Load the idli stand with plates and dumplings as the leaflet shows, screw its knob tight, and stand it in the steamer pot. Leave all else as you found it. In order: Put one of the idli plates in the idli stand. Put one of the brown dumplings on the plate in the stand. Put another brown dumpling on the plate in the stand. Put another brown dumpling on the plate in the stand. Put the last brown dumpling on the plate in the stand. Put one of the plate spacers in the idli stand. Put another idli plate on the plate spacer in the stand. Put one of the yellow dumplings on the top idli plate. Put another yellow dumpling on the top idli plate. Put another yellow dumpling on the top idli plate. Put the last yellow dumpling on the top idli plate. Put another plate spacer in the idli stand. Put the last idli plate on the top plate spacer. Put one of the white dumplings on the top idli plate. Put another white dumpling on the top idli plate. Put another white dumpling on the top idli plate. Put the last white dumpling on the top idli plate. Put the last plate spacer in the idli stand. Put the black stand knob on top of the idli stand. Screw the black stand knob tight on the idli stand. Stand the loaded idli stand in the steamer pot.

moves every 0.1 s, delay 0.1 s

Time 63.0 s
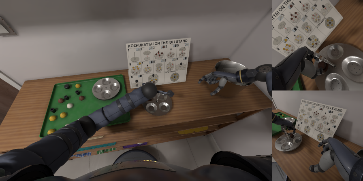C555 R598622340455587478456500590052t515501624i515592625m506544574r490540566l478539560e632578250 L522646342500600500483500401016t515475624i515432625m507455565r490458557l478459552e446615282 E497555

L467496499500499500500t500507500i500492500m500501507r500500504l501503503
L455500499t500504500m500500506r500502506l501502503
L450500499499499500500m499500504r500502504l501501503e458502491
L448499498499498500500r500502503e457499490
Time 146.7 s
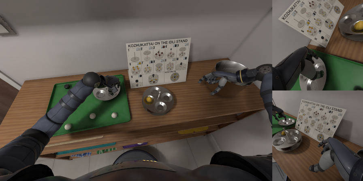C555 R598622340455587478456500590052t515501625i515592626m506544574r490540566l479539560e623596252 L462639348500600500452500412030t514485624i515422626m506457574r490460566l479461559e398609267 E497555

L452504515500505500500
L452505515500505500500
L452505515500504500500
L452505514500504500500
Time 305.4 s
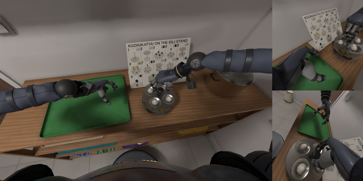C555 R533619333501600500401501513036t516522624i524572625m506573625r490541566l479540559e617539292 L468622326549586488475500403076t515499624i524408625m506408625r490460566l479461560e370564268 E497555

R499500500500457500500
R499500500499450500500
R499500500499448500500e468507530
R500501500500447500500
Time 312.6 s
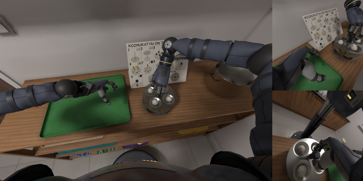C555 R533619333500600500467500405036t515521624i524573625m506572625r490540566l479539560e596551311 L468622326549586487475500403076t515499624i524408625m506408625r490460566l479461560e370565267 E497555

hold
Rt500502500i500498500m500497500
R499499500500501499500t500505500i500496500m500495500
Ri500496500m500495500
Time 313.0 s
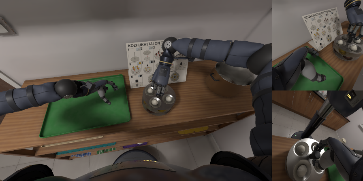C555 R533619333500600500467500406032t515523624i524571625m506570625r490540566l479539560e596551311 L468622326549586487475500403076t515499624i524408625m506408625r490460566l479461560e370565267 E497555

R500500500500502500500t500499500i500496500m500495500
R500501499500506500500t500499500i500495500m500499500
R501502499500510500500t500508498i500497499m500496498r500500499e506498497
R501503500500513500500t503527492i499491497m499489495r500500497l500501498
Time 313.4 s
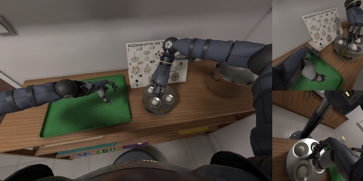C555 R532619333501600500461500408030t515522625i524567625m506567626r490540566l479539560e596551310 L468622326549586488475500403076t515499624i524408625m506408625r490460566l479461560e370565267 E497555

R501504501500519500500t505541483i498484494m499482492l501500497
R500503500500532500500t506541482i497483494m499481491r500500497l501501497
R500502499501544500500t507543480i497480493m499479491r500500497l501501498e533497477
R500502499501549500500r500500497l501500498
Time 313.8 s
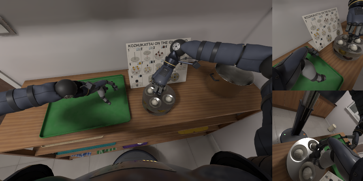C555 R533620333501600500428501430025t514526624i524566625m506566624r490540563l479540556e603551306 L468622326549586487475500403076t515499624i524408625m506408625r490460566l479461560e370565267 E497555

R500502499500550501500i497480493r500500497l500500498e532493471
R500502499500546501500r500500497l500500498
R500503499500541500500e517486481
R500503499501537500500r500501497l500501498
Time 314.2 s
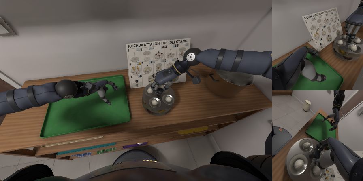C555 R533620333501600500400501502025t514526624i524566625m505566625r490540559l479540554e617546293 L468623326549586487475500403076t515499624i524408625m506408625r490460566l479461560e370565268 E497555

R500502499501533500500e505482491
R500503499500529500500e505488493
R500503499500528500500r500501499l500501499e504500495
R500502499500529500500
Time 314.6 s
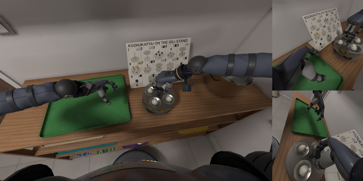C555 R533620333501600500409501541025t514526624i524566625m505566625r490541557l478541552e620541290 L468622326549586487475500403076t515499624i524408625m506408625r490460566l479461560e370565267 E497555

R500503499500529500500
R500503499500530500500r500501499l500500499
R500503499500534500500
R500502500500540500500
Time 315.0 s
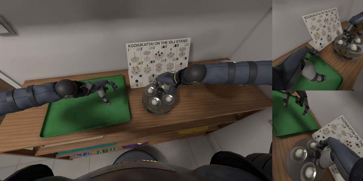C555 R533620333501600500436500577025t512527624i525566625m505566625r490542556l478542551e621545289 L468622326549586488475500403076t515499624i524408625m506408625r490460566l479461560e370565267 E497555

R500502500500545500500e481512523
R500502500500549499500
R500502500500551499500t511542480r499501500e461512536
R500502500500551499500
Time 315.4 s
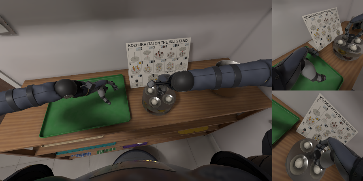C555 R532619333500600500500500600024t510527623i525565624m505567625r490542556l478542551e613550298 L468622326549586487475500403076t515499624i524408625m506408625r490460566l479461560e370565267 E497555

R501502500500551499500t515542480i496481493m500478490e457515530
R502502499500552499500e454502528
R502502499500546499500t519542479m499477489e458488523
R501501499500527499500
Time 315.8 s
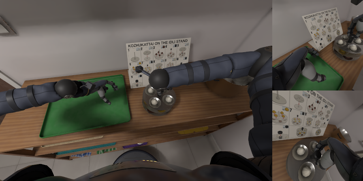C555 R532620333500600501568500573023t505528623i525564624m507568625r490543556l478542551e595553311 L468622326549586487475500403076t515499624i524408625m506408625r490460566l479461560e370565267 E497555

Rt522542479m499476489
hold
Rt523543479i496482493
R500501500499497499500t516530490i497488496m497483494 L503500501
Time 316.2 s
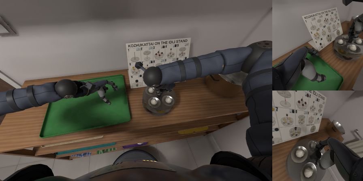C555 R532620333500600501578499563023t506527623i525563624m509568625r490543556l478542551e589552314 L468622326549586488475500403076t515499624i524408625m506408625r490460566l479461560e370565267 E497555

R500501500499484499500t503508499i499497499m498496499 L512500505499502497500
R501501500500475500500t499499500i500501500m499501500e516490492 L523500509498504493500
R501501500500482501500t498499499i500502500m500503500 L531500512498506491500
R500499500499491501500t498498499i500503500m501504500 L535500513497508489500
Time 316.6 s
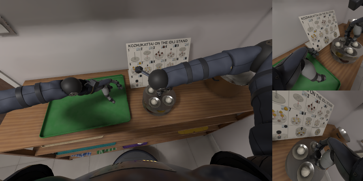C555 R533620333501600501560499580028t507524624i526565624m507569626r490543556l478542551e593550312 L475622329554582484471500404076t515499624i524408625m506408625r490460566l479461560e373566272 E497555

R499497500500495500500t500495499i499505500m500505500r500500501l500500501 L535500514495509487500
R500496500500492500500t505495501i499507501m499502500r500498504l501499504 L534500514494509487500
R500498500500478500500t507498502i499504501r500499503l500499503 L533501514495508488500
R500499500500465500500t507500502r500498506l500499504e527491482 L534501513495508488500
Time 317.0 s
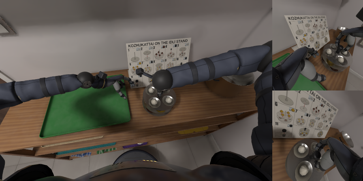C555 R533619333501600500542500591038t510519624i525573625m507573626r490542559l478541554e599547309 L493622335566568468457500410076t515499624i524408625m506408625r490460566l479461560e385571286 E497555

R501500499500460500500i499500500r500500504l500500503 L535502513494509487500
R501499500500459501500t503501500r500500504l502498504 L535503513493508487500
R500499500500459501500r500500502l501499503e532491471 L534505512494507489500
R500499500500465500500r500500502l501499503 L531507511495507491500
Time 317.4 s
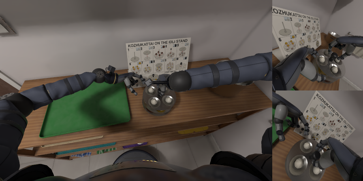C555 R533619333501600500490500599037t514521625i524572625m507573626r490541564l479539558e610545301 L507622340572553455447500415076t515499624i524408625m506408625r490460566l479461560e396584290 E497555

R500499500501480500500 L526509510495505493500
Rr500499501 L519511507496503495500
L511513504499502497500
L504512501
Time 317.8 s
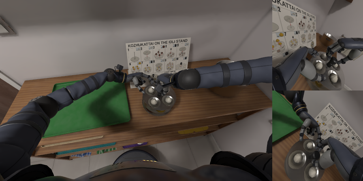C555 R533619333501600501465500594037t515521624i524572625m507573626r490540566l479539560e616542294 L517627343573542446440500420076t515499624i524408625m506408625r490460566l479461560e413596293 E497555

L501509500
L500509499
L500509499e500499501
L500510500e500499501
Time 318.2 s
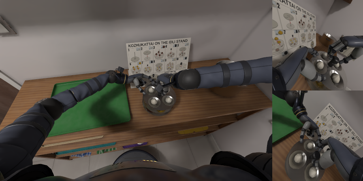C555 R533619333501600501465499594037t515521624i524572625m507573626r490540566l479539560e616543295 L518628344574542447441502420076t515499624i524408625m510408625r490460566l479461560e415597293 E497555

L500511500498500502500
L500511499m495499501
L500511499m494499501
Lm493500501
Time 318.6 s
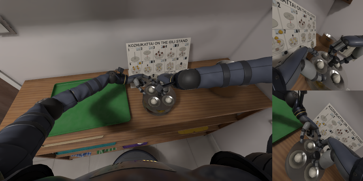C555 R533619333501600501465499594037t515521624i524572625m507573626r490540566l479539560e616543295 L518629344574541447441503420076t517499625i524408625m511408625r490460566l479461560e415597294 E497555

Lt498499500m492500501
Lt497499500m491500501
hold
Lm490501501
R501501503499500500500 L499511499t497500499m490501501
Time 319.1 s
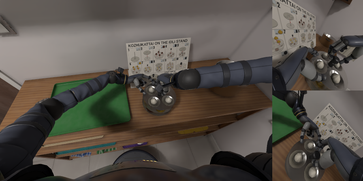C555 R533619333501600501465499594037t515521624i524572625m507573626r490540566l479539560e616543295 L518629344574541447440503420076t516499625i524408625m511407625r490460566l479461560e415598294 E497555

Lt497500499m490501501
Lm489502501
Lt497500500
Lm488503501
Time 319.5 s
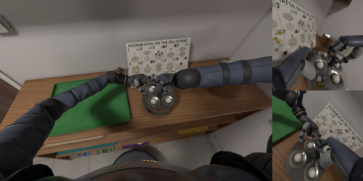C555 R533619333501600500465500594037t515521624i524572625m507573626r490540566l479539560e616542295 L518628344574541447440504420076t515498624i524408625m509406625r490460566l479461560e415598294 E497555

Rt500502500i500498500m500498500 Lm488503501
R501502502t500505500i500495500m500494500
R501503502t500505500 Lm489504500
R501503502500501501500t500500499i500495500m500494500
R500502503500502501500t500499500i500495500m500499500 Lm489504500
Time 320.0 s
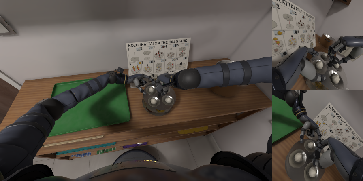C555 R533619333500600501466500594030t515523624i524568625m507568626r490540566l479539560e616543295 L518628344574541447440505420076t514499624i524408625m507407625r490460566l479461560e415598294 E497555

R500502503499505500500t500503500i500499500m500498499 Lt499500500
R501502502499508500500t502522495i499492498m499490496r500500499l500500498 Lt500500501m489504501
R501501502500513500500t504537487i498485495m499483493r500500497
R500501502500518500500t505540482i497481493m499480491l501500497
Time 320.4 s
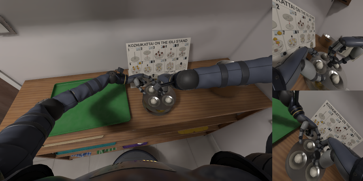C555 R533619333500600500478500598026t514526624i524566625m506568625r490540564l479539558e614544297 L519628344574541447440505420076t514499625i524408625m506407625r490460566l479461560e415598294 E497555

R501501503500521500500t507542480i497479492m499478490r500500497e484501515 Lt501502499m491504500
R501501504500522500500t510542480m498477489r500500497l501501497 Lt501497500i499502500m497503500l500500499
R502501503500522499500m498476489 Lt501490501i499506501m499506500r500500497l500500497
R502501503499522499500t514542480i495482493r500500497l500500498 Lt501500500i500499500m498502500r500500501l500501500
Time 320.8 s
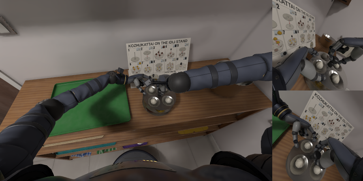C555 R533620333500600501505499600024t508527624i526563625m505568625r490540561l479540555e609545302 L519629344574541447440505420075t516498625i524409625m509406625r490460566l479461559e416598293 E497555

R502501503499523500500t515542480r500501497l500500498 Lt498503499m497503500r500500501l500500501
R502501503500523500500t517542479i495482492l500500498e480501514
R502501503500518499500 Lt496504499m494505501
R502501502500512499500t518542479r500501498l500501498 Lm493506501
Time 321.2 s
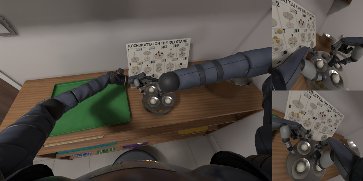C555 R533620333500600501537500593024t507527623i526563625m507568625r490541558l479540553e601548308 L518630344574541446440503420076t518498624i524408625m512404625r490460566l478461559e416598293 E497555

R502501502499509500500 Lt495503499m492507500
R502501502499509500500t519542478i495481492r500501499l500501499 Lm491508500
R501501502500508500500 Lm490509500
R501500502500508500500t519543478r500502499l500501500 Lt495502500
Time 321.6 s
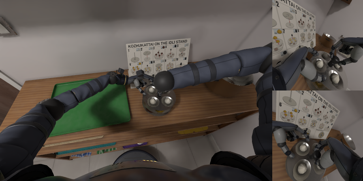C555 R533620333500600501549499587024t509527623i526563625m507568625r490542556l478541551e597549311 L519630344574541446440503420078t516499624i524408625m511404625r490460566l478461560e416598293 E497555

R501500502499508500500 Lm490510500
R501501502499508500500 Lt495501500m490511500
R501501502500509500500t520543478i494480492
R501501502500509500500 Lm490511500
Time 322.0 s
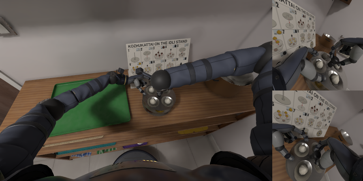C555 R532620333500600500557500582024t509527623i526563625m507568625r490543556l478542551e595550312 L519630344574541447440504420079t515500624i524408625m509405625r490460566l478461560e416598293 E497555

R501501502499508500500 Lt496500500m490512500
R502501502499508500500 Lt496499500m489512500
R502501501499509500500 Lm489513500
R502501501499509500500
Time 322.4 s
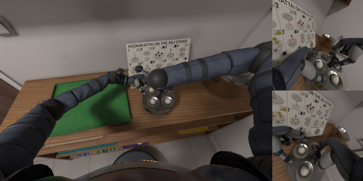C555 R533620333500600500565500576025t512526624i524564625m507568625r490543556l478542551e593551313 L519629344574541447440504420078t514500624i524408625m508406625r490460566l478461560e416598293 E497555

R501501501500509500500
R501501501500509500500 Lt498498500m490513499
R502501501499509500500e493498503 Lm490514499
R502501501499509500500e493494504 Lt499498500
